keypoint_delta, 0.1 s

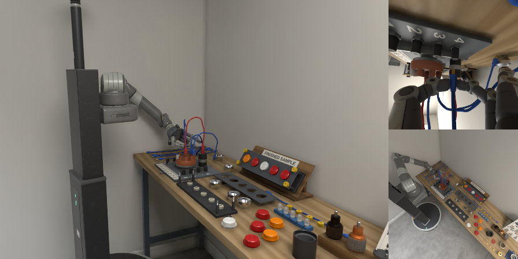R -47 464 1869, 58 51 -63, 74 -1 67, 8, tips 0 -17 156, 30 108 170, 0 14 159, -30 95 176. Base. Camera 558, 0 18 98, 100 -1 0

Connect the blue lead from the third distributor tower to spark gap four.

R507519492510498507498497497t500517489i500500500m500472481r500500500 B500500500
